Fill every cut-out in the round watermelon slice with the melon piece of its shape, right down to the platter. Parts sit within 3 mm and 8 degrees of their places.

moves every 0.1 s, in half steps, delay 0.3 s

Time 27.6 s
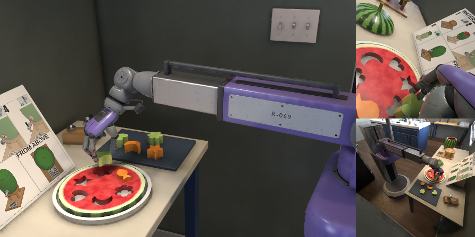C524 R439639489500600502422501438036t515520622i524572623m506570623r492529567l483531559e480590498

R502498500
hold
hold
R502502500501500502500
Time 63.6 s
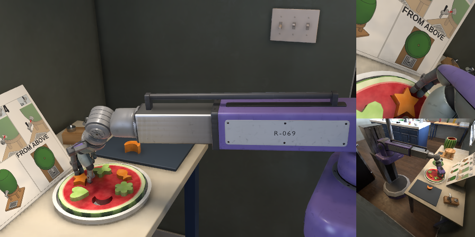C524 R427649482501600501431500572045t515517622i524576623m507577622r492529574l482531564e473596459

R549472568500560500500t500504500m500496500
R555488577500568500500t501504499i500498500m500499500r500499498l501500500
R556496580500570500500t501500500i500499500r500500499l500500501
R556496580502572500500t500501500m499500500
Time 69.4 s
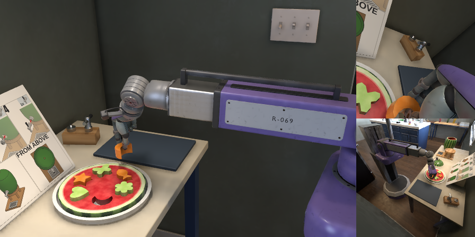C524 R452635500501600500443500582016t515532622i524563623m506562623r492529566l483530559e496586471

R490500448498430501500
R490500448498430501500
R490500448498430500500
R488498448498430500500
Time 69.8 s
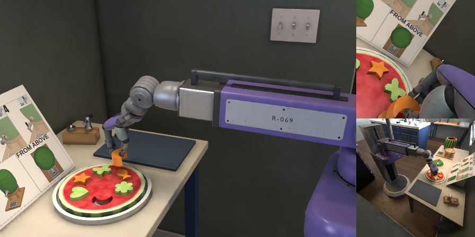C524 R450635489501600501410500545016t515532622i524563623m506562623r492529566l483530559e500586471

R488498448496430499500
R488498448496430499500
R488498448496430501500
R488500448496430501500
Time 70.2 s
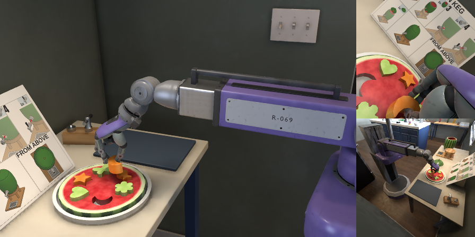C524 R447635478501600502400501497016t515532622i524563623m506562623r492529566l483530559e498586474

R490502448498430500500
R491502446498430500500
R491508446498430500500
R488518450497432497500
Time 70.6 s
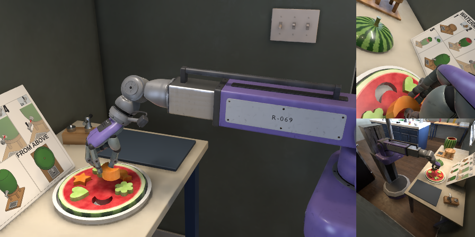C524 R444636467500600501413501450016t515532622i524563623m506561623r492529566l483530559e489586475

R491524461497446497500
R496524476498466500500
R500516490498484500500
R501508496
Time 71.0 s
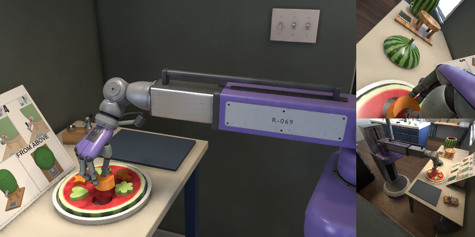C524 R442638456500600501446501416016t515532622i524563623m506562623r492529566l483530559e477589474

hold
hold
hold
R503504503496498499500
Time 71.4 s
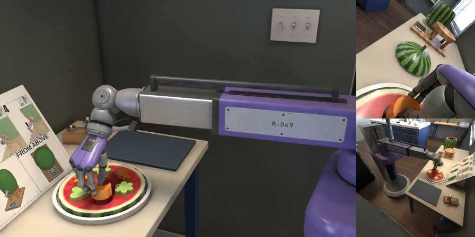C524 R441642454500600500456501410016t515532622i524563623m506561623r492529566l483530559e475591473

R503510505494494500500t500509498m500495498
R503512505
R501510502
R502510500
R502508500
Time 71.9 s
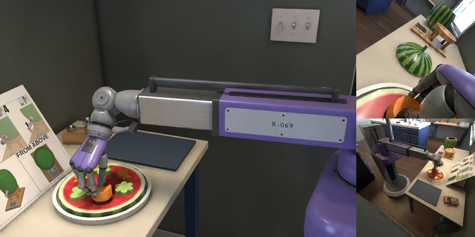C524 R441643454500600498458498409016t515532622i524562623m506561623r492529566l483530559e474593475

R502506500
R502504500
R502502500
hold
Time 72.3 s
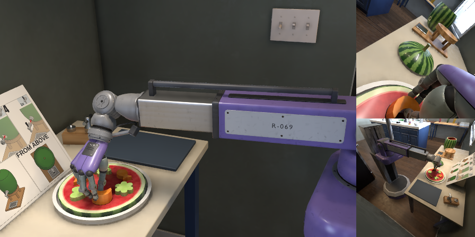C524 R441645454500600498458498409016t515532622i523562623m506561623r492529566l483530559e474595475

hold
R504504501
R504510501
R502514500
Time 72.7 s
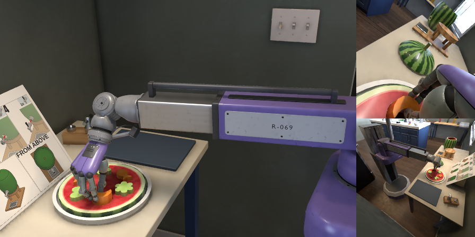C524 R441646454500600498458498409016t515532622i523562623m506561623r492529566l483530559e474596475

R502510500t500507498i500496500m500497499l500501500
R502506500t500502500i500499500m500499500r500500499l501500500
R502504500t500499500i500501500m500501500r500500501l500500501
Rr500500501l500500501
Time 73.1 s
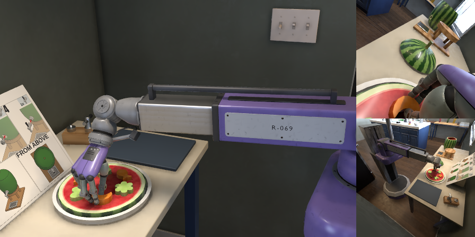C524 R441649454500600498458498409016t515532622i524563623m506561623r492529566l483531559e474598475

Rt500499500i500501500m500501500
Rt500498500i500501500r500500499
Rt500496500i500503500m500503500l501500500
Rt500494500i500504500
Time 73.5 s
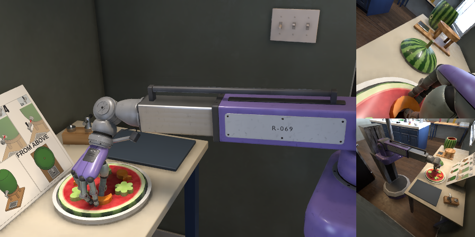C524 R441649454500600498458498409018t515531622i524564623m506563623r492529567l482531559e474598475

Ri500502499
R503498503t500494501
R503486503i500499500
R501470502t500496501i500499500
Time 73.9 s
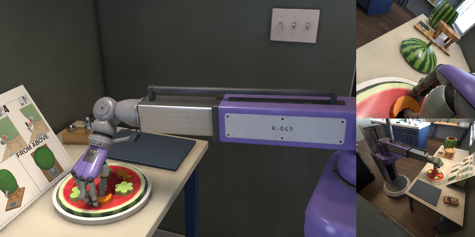C524 R441650454500600498458498409024t515528622i524567623m506566623r493529567l483531559e474598475

R503450505500502500500t500501500m500502500r499500503l500500502
R507436512500506500500t500503500i500500499r499500505l499501505
R514428528500516500500t500503499i500501500m500501499r499500506l500500505
R520424546500524500500t500502499r500500505
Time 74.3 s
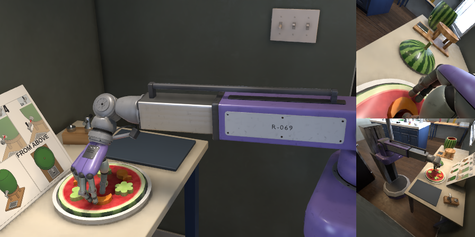C524 R441644455500600498457498410028t515524623i524566623m506567623r492529567l483531559e474594475

R527428566500534500500r500501504l501500505
R532438578502542500500t500501500r500501503
R535442585502546500500r500501503l500502505
R537444585502546499500r500501502
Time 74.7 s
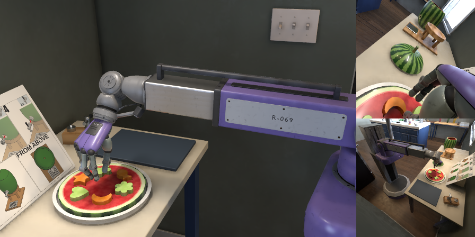C524 R445630463500600498444498417025t515527622i524567623m506568623r492530574l483531565e481582481

R535446585502544499500l500501502
R534450580502542499500l500501502
R526460562502534500500
R519472542502522500500l500500501
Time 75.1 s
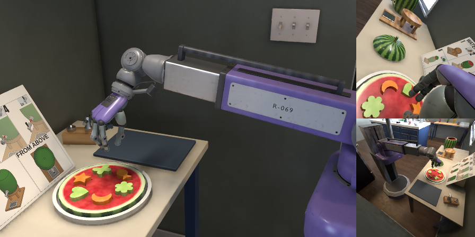C524 R452619480500600499420499440025t515528622i524567623m506568623r492531578l482532569e494572490

R509486521502510500500
hold
hold
hold
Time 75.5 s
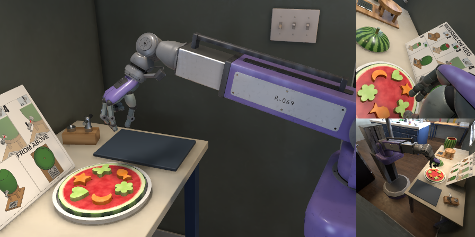C524 R455612490500600500411500454025t515528622i524567623m506568623r492531578l482532570e500567494

hold
hold
hold
hold
